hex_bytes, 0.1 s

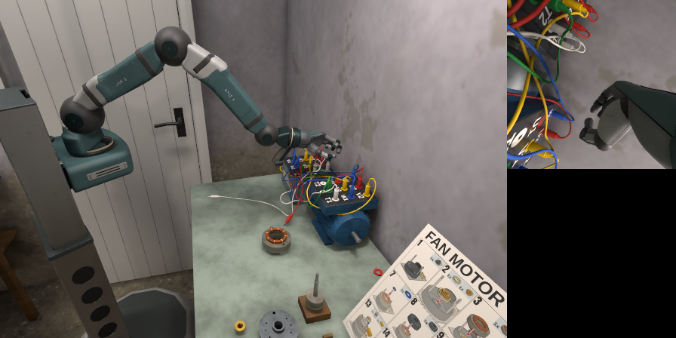R 254 423 832, 77 31 -56, 61 -10 78, 6, tips 17 32 106, 18 62 108, 6 43 74. Base. Camera 657, -2 49 87, 100 3 0

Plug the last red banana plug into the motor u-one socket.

8017FC7F8800800800ECC8007E6800800815801800800800800800800
